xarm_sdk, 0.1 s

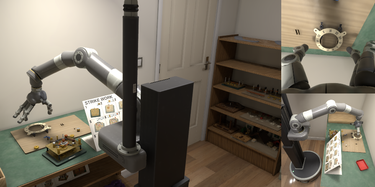R 803 208 127, 18 1 -98, -3 100 0, 126, tips 0 -77 176, 30 120 161, 0 72 178, -30 124 157. Base. Camera -746 699 842, 71 -61 -35, -65 -76 3
arm.set_servo_cartesian([803.0, 207.7, 127.4, 179.9, 10.1, -178.3])
arm.set_gripper_position(702)
arm.move_thumb(0.0, -77.4, 176.3)
arm.move_index(30.3, 119.6, 161.4)
arm.move_middle(0.0, 71.8, 178.0)
arm.move_ring(-30.3, 124.2, 157.3)
base.move(0.0, 0.0, 0.0)

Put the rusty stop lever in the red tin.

arm.set_servo_cartesian([758.9, 197.9, 151.4, 179.8, 8.5, -174.8])
arm.set_gripper_position(609)
arm.move_thumb(0.0, -70.4, 176.2)
arm.move_index(30.3, 124.3, 156.9)
arm.move_middle(0.0, 59.4, 178.0)
arm.move_ring(-30.3, 124.3, 157.2)
